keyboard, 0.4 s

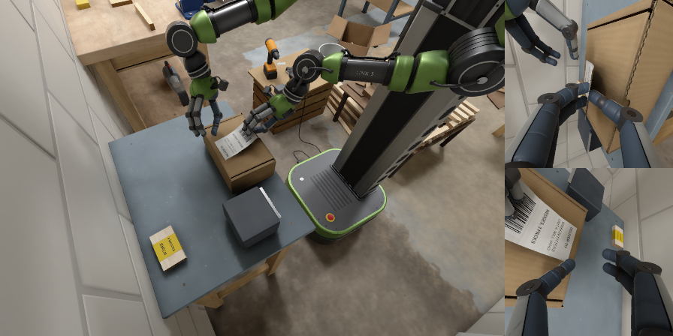R -119 524 449, 6 64 -76, -53 -63 -57, 39, tips 0 -29 146, 12 28 147, -12 28 147. L 2 543 467, -80 40 -45, 35 91 20, 0, tips 0 6 145, 12 -6 147, -12 -7 146. Base. Camera 662, 2 85 53, 100 -2 0

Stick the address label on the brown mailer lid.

R> d9 f2 s12
